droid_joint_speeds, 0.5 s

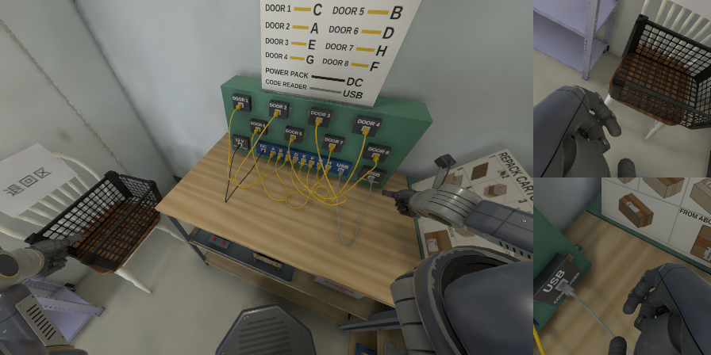R joints 107 101 -112 121 46 -45 157, 391 -470 174, 72 22 -66, -10 -91 -41, 14, tips 17 26 106, 17 68 108, 6 43 74, -10 40 66, -22 39 60. L joints 94 24 -50 120 21 -94 89, 392 471 173, 71 -22 -66, 10 -91 41, 14, tips 17 -27 107, 17 -68 108, 7 -43 74, -10 -40 66, -22 -39 59. Torso joints 608. Base. Head -9 48. Camera 110 -13 647, 66 -11 -74, -16 -99 0

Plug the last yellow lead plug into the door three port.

[0.00, 0.00, 0.00, 0.00, 0.01, 0.01, -0.01, 0.85, 0.000, 0.000, 0.000, 0.000, 0.000, 0.000, 0.000, 0.000, 0.000, 0.000, 0.000, 0.000, 0.000, 0.000, 0.000, 0.00, 0.00, 0.00, 0.00, 0.00, 0.00, 0.00, 0.86, 0.000, 0.000, 0.000, 0.000, 0.000, 0.000, 0.000, 0.000, 0.000, 0.000, 0.000, 0.000, 0.000, 0.000, 0.000, 0.000, 0.000, 0.000, 0.000, 0.00, 0.00]
